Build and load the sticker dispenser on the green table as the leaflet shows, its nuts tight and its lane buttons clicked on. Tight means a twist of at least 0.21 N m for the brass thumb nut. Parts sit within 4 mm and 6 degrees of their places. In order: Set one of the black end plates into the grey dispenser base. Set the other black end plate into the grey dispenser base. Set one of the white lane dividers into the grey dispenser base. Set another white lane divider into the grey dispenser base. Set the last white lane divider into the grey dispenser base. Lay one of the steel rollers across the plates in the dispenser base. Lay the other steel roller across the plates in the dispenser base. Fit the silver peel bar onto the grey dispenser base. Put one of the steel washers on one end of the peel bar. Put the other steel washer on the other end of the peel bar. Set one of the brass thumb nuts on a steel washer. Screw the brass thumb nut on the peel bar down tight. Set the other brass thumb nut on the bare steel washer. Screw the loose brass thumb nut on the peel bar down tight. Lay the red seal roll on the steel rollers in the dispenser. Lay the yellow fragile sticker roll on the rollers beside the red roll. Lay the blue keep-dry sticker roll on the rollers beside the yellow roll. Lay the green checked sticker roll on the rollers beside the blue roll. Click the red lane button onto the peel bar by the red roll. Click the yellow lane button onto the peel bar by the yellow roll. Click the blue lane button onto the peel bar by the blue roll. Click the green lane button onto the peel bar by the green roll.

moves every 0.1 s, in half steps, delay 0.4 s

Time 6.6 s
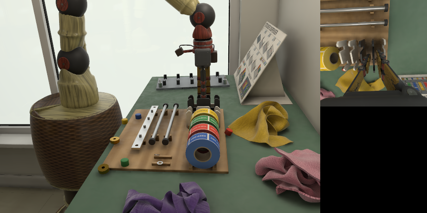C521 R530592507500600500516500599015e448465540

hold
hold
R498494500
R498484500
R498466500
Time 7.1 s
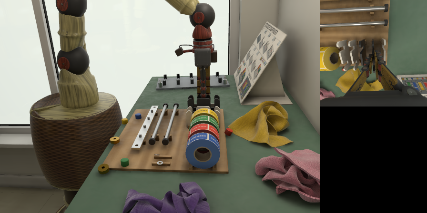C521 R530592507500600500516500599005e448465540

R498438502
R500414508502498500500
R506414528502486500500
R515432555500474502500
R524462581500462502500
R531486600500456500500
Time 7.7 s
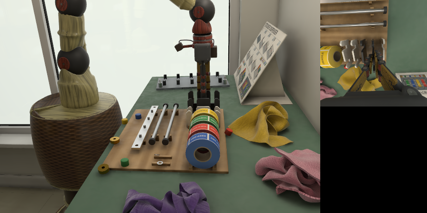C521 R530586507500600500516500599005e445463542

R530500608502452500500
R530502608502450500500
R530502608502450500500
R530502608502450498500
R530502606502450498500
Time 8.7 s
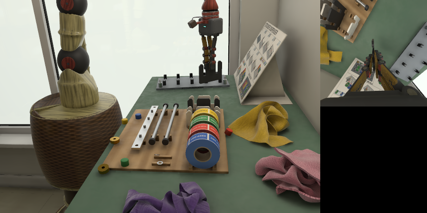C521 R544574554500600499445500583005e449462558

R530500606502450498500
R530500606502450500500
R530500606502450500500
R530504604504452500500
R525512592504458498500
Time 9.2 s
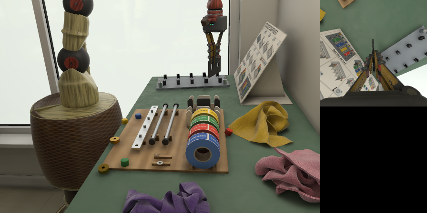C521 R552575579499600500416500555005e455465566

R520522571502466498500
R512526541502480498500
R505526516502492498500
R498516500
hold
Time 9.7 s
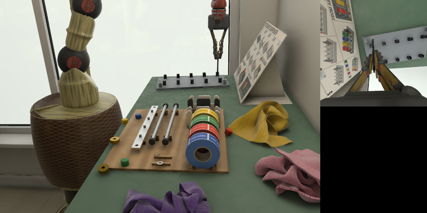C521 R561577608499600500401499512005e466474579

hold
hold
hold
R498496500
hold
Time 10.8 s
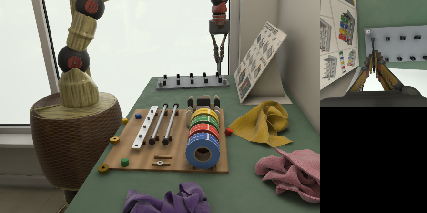C521 R562582612499600501400499505005e468475580

hold
R498506502
R498516504498500500500
R498524502
R498524500
R498526498
R498524498
R498514498
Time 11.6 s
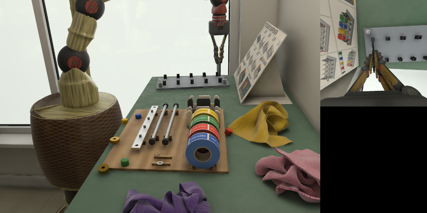C521 R562585613499600500400499506005e469477581

hold
hold
hold
hold
hold
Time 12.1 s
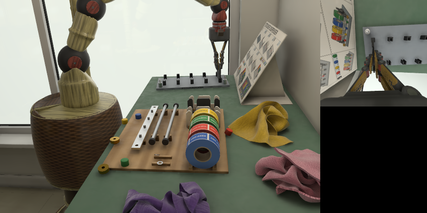C521 R562591613499600500400499505005e471478582

R496496498
hold
hold
R498496498500500500514
hold
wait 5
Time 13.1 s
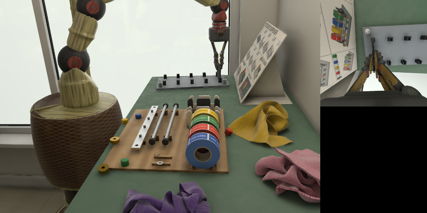C521 R562591613499600500400499505005e470478581

hold
R496488498
R496474498
R496450496
R494428492500504500500
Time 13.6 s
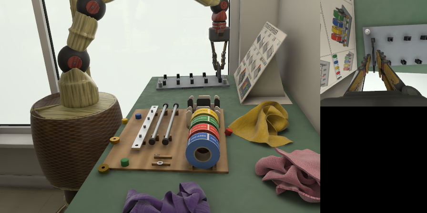C521 R562591612499600500400499505020e471478581

R490428471500512500500
R481452439500524500500
R473478410500536500500
R468490392500544500500
R464494386500548500500
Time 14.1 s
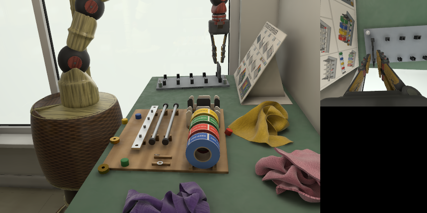C521 R562580611500600500400500507020e468475580

R464496384500548500500
R464496386498548500500
R464498386498548502500
R464496386498548502500
R464496384498548500500
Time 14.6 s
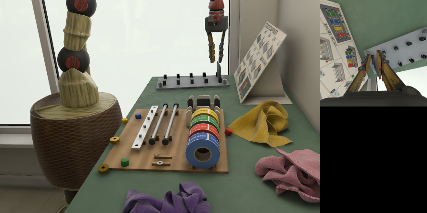C521 R555576587500600501409500541020e459468570

R464496384498548500500
R464496384498548500500
R464496384498548502500
R464496384498548502500
R464498386498548500500
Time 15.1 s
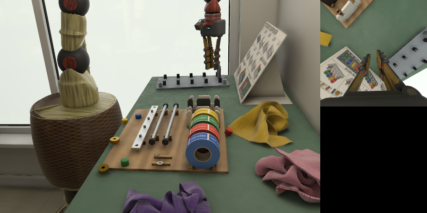C521 R545576554500600501438500579020e449463557

R466496386498548500500
R466494386498548500500
R466496384498546500500
R468502392498544502500
R471510406498538502500
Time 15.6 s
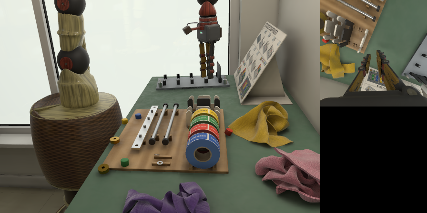C521 R537576527500600501473499596020e445461550

R480520433498528500500
R488530463498516500500
R495526488
hold
hold
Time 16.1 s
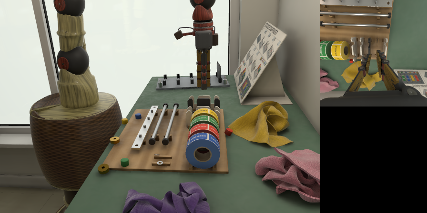C521 R529578499500600501513499599020e443462539

hold
hold
hold
hold
R500498502
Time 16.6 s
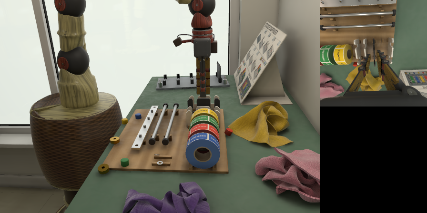C521 R528582497500600500516500599020e445463538

hold
hold
R498498502
hold
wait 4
R498506500
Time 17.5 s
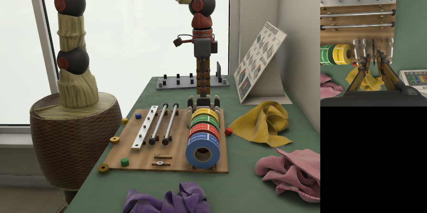C521 R529582498500600500515500599020e445464538

R498516500
R496530500
R498538500498502500500
R498536502
R498524502
hold
R496500500
hold
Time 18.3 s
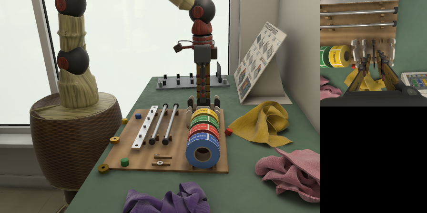C521 R529589498500600499516501599020e448466537

hold
R500496500500500498480
hold
hold
hold
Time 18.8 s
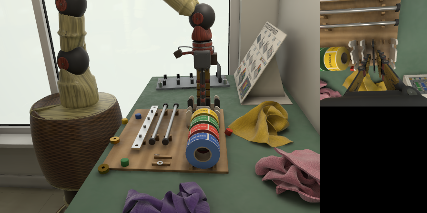C521 R528592498500600499516501599020e448466537

hold
hold
hold
hold
R498494500
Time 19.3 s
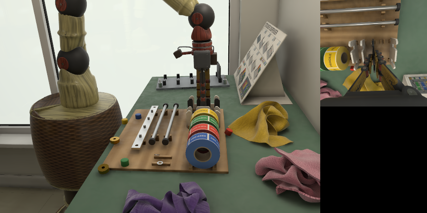C521 R529592498501600499516501599006e448466537

R498484500
R498466500
R496438506500498500500
R493418514500494500500
R488420539500484502500
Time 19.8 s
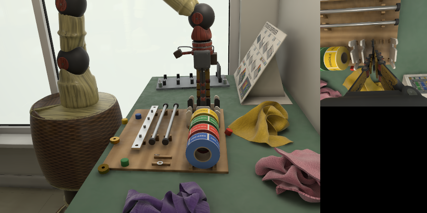C521 R529591498500600499516501599005e448466537

R480440567500474502500
R473470591500464502500
R470488603502458500500
R468498608502456500500
R468500608502454500500
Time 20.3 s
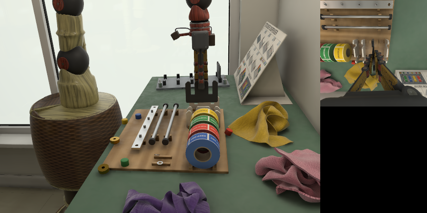C521 R527575505500600499506501600005e439460544

R468500608502454502500
R468500608502454502500
R468500608502456502500
R468500608504456500500
R468498608504454500500
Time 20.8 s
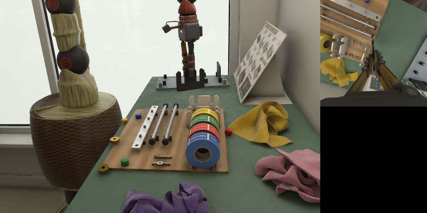C521 R519574533500600499467502594005e427456554

R468500608502454500500
R468500608502456502500
R470500609502456502500
R468500608504454502500
R468500608504454500500
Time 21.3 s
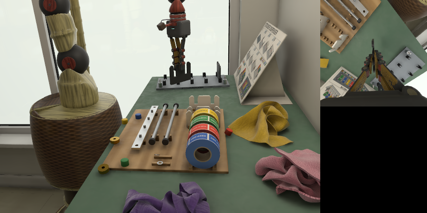C521 R511574561500600498433501574005e418455559

R468498606504454500500
R468498608502456500500
R468498608502456502500
R470502605502456502500
R475518589504462502500
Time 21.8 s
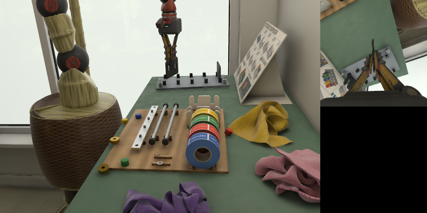C521 R504574590500600499409501542005e415454563

R480534569504472500500
R488538539504484500500
R495532516502492500500
R498518500
R498504498
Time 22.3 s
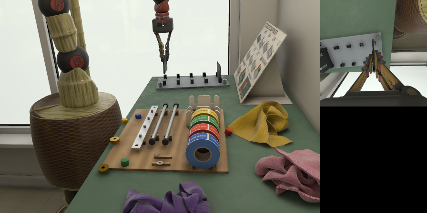C521 R497577613499600498401500510005e418455567

hold
hold
hold
hold
hold
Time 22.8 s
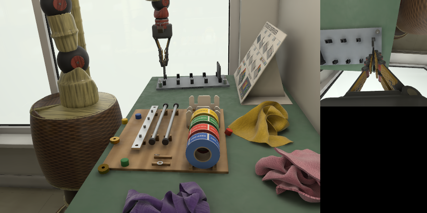C521 R496583616499600499400499505005e421456570

hold
hold
R498496498
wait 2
R496504498
R494514498
R494522498502502498500
R498524498
R498524498
R498524498
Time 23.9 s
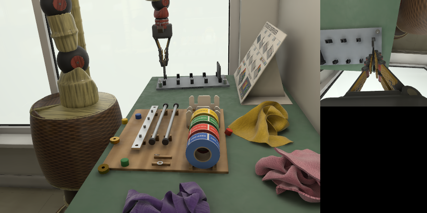C521 R496584616499600499400499505005e422457570

hold
R498502498
hold
hold
R498500498498500500514
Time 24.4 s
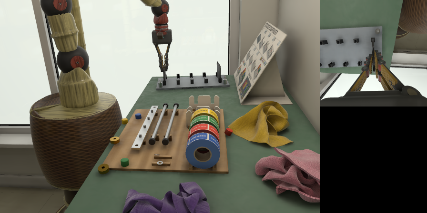C521 R496591616500600501400500506005e424458572

hold
hold
hold
R496496500500500500500
hold
R498488498
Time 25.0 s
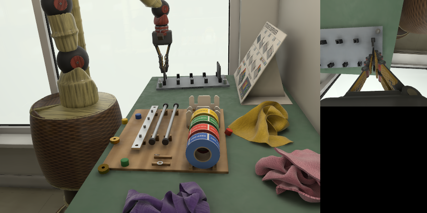C521 R496591616500600500400500506010e425458572

R498474498
R500452496
R500430492500504500500
R506430470500514500500
R517452441500528500500
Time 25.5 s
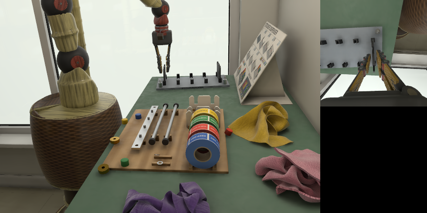C521 R496590616500600500400500506020e424458572

R527478413500540500500
R536492398500548500500
R538496390498554500500
R536498386498554500500
R536498386498554500500
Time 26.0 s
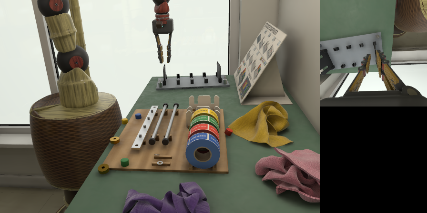C521 R499577608500600500402500519020e418455567

R536498384498554500500
R538498384496556498500
R538496386496556498500
R536496386496554500500
R536498386498554500500
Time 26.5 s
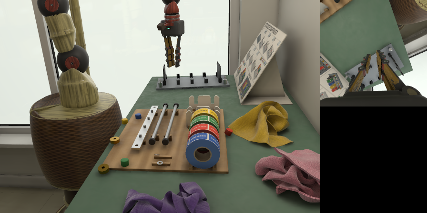C521 R510576577499600502424498565020e420455561

R538498386498554500500
R538498384498554498500
R538498384496554498500
R536498384496554500500
R534502394498550500500
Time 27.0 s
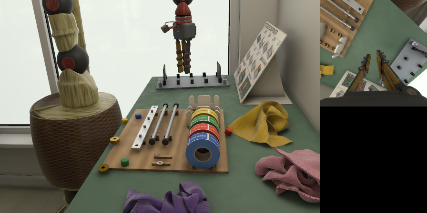C521 R519576550500600501459499591020e426456558

R531512408498544500500
R522522433498534500500
R510530462496518500500
R503526486496506498500
R498512498
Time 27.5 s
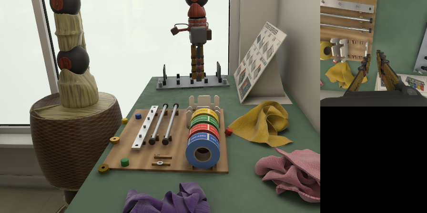C521 R529577520500600501507499600020e440460547

hold
R498498500500500500500
hold
hold
hold
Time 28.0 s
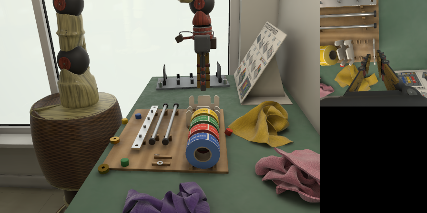C521 R531582515500600500516500599020e443462545

R498496500
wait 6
R498510500
R498524500
R498546502
R500556502
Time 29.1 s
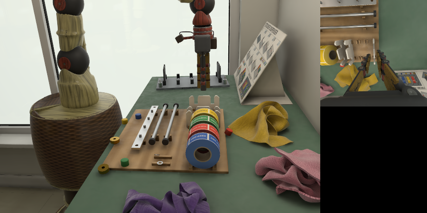C521 R531582515500600500516500599020e443462545

R498550502
R498534500
R498514500
hold
hold
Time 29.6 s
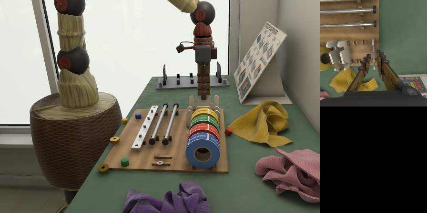C521 R531594516500600500516500599020e448466544

hold
R498498498500500500480
hold
hold
hold
hold
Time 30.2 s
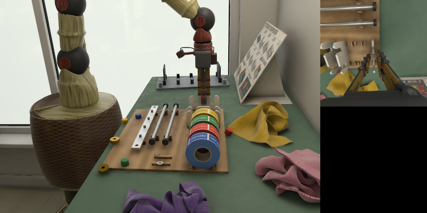C521 R531596516500600500516500599020e449466543

hold
hold
hold
hold
hold
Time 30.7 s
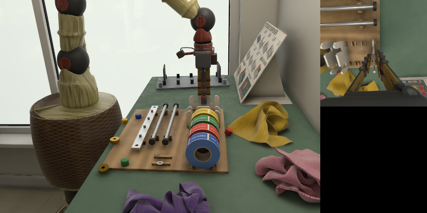C521 R531596516500600500516500599013e449466543

R498494500
R498482500
R498466502
R499448516500492498500
R502442534500482500500
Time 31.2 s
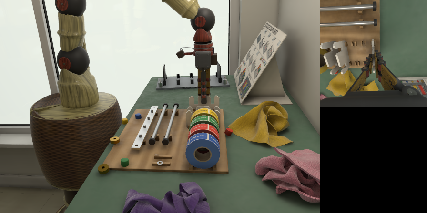C521 R531596516500600500516500599005e449466543

R508454567500466500500
R513476597502454502500
R516488613502446500500
R516490617502442500500
R514490617502442500500
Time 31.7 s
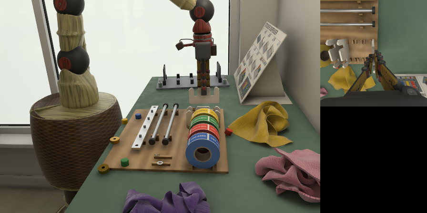C521 R532587519501600500510500600005e445463546

R514490615502442500500
R516490615502442498500
R516490615502442498500
R516488615502442500500
R516488615502442500500
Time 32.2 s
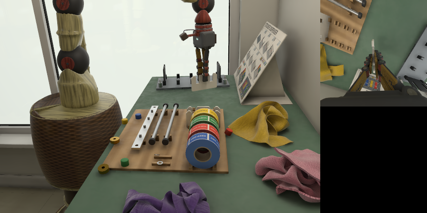C521 R536584547500600499464501593005e445462555

R516490615502442500500
R516490617504442500500
R516490617504442500500
R516492613502442500500
R513500599502448500500
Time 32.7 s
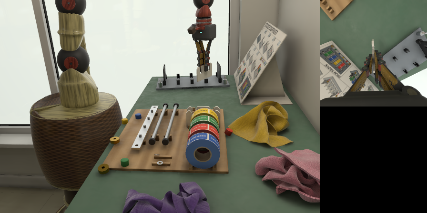C521 R540582577500600499422500563005e448463565

R510512581502458498500
R507522548502476498500
R503526520502490498500
R500516502
R496504498
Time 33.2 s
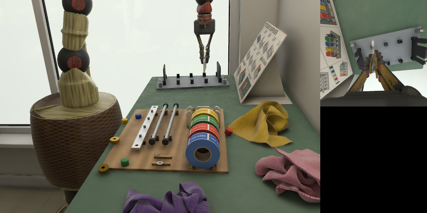C521 R545581609499600499401499513005e455468578

hold
hold
hold
hold
hold
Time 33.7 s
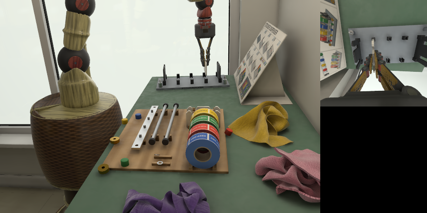C521 R546586613500600500400500506005e457469579

R498496498
hold
R498502498500498500500
R496514498
R496522498
R496526498
R498524500500500500500
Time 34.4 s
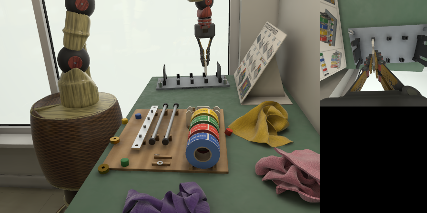C521 R546586614500600500400500506005e457470579

R498526500
R498520498
hold
hold
hold
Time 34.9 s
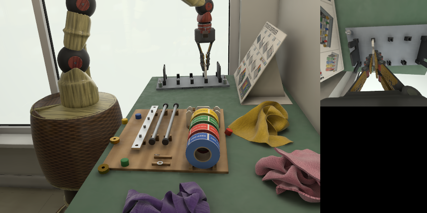C521 R546592613500600500400500505005e459472580

R498496500500500500514
hold
hold
hold
hold
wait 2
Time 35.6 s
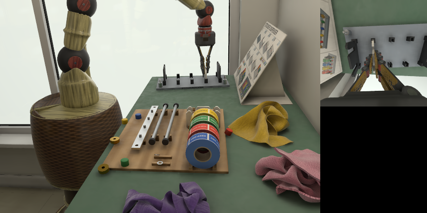C521 R546595613499600500400499505005e460473581

hold
R496490498
R496476498
R496450496
R496424492500502500500
